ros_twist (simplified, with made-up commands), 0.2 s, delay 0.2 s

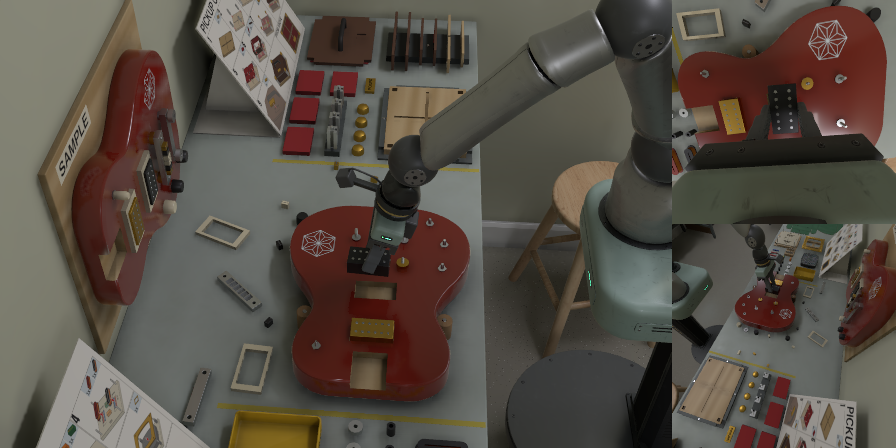R 517 164 129, 28 -2 -96, -6 -100 0, 37. Base. Camera 457 1173 1207, 8 -70 -70, -100 -10 -2

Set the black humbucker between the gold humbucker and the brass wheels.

twist: {linear: {x: -0.001, y: 0.001, z: -0.058}, angular: {x: 0.00, y: 0.00, z: 0.00}}
gripper: {position: 0.027}
cmd_vel: {linear: {x: 0.000, y: 0.000}, angular: {z: 0.00}}
